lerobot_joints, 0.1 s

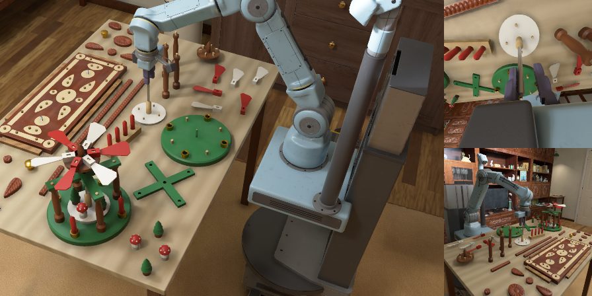R joints 0 29 19 88 -31 77 -1, 577 117 147, 0 0 -100, 0 -100 0, 24. Torso joints 372. Base. Camera -42 1327 1163, 20 -69 -69, -93 -35 8
{"j1.pos": -0.1, "j2.pos": 28.5, "j3.pos": 18.8, "j4.pos": 88.1, "j5.pos": -31.2, "j6.pos": 76.7, "j7.pos": -0.7, "grip.pos": 33, "t1.pos": 371.6, "forward.pos": 0.0, "left.pos": 0.0, "turn_left.pos": 0.0}

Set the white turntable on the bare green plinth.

{"j1.pos": -0.4, "j2.pos": 28.5, "j3.pos": 18.6, "j4.pos": 88.2, "j5.pos": -31.6, "j6.pos": 76.4, "j7.pos": -0.3, "grip.pos": 0, "t1.pos": 371.6, "forward.pos": 0.0, "left.pos": 0.0, "turn_left.pos": 0.0}
